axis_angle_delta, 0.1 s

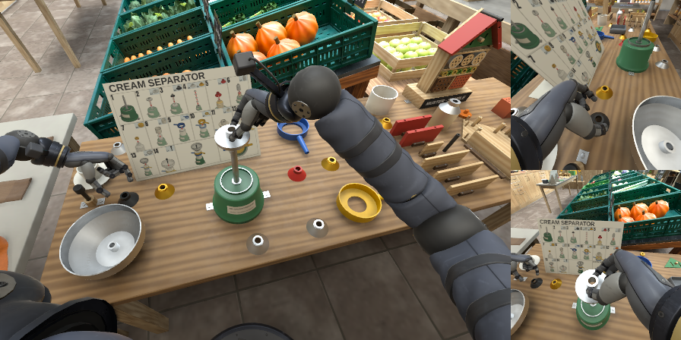R 497 163 1062, -17 55 -82, 96 30 0, 12, tips 15 26 124, 15 61 125, 6 45 63, -10 43 56, -22 42 51. L 414 497 854, -27 -51 -82, -88 47 0, 35, tips 15 -13 124, 15 -81 125, 6 -44 74, -10 -40 67, -22 -39 59. Base. Head 14 50. Camera 125 20 1405, 62 16 -77, 25 -97 0

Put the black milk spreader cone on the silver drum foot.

right position: -0.1 0.0 -0.2; rotation: 0.18 -0.74 -0.65 0.2; gripper: 0.0; thumb: 0.2 2.1 -0.6; index: 0.3 -1.9 -0.8; middle: 0.0 0.0 0.0; ring: 0.0 -0.1 0.1; little: 0.0 0.0 0.0
left position: 0.0 -0.1 -0.2; rotation: 1.00 -0.02 0.04 0.2; gripper: 3.5; thumb: 0.0 0.0 0.0; index: 0.0 0.0 0.0; middle: 0.0 0.0 -0.1; ring: 0.0 -0.1 0.0; little: 0.1 0.0 0.0
base: 0.0 0.0 0.0
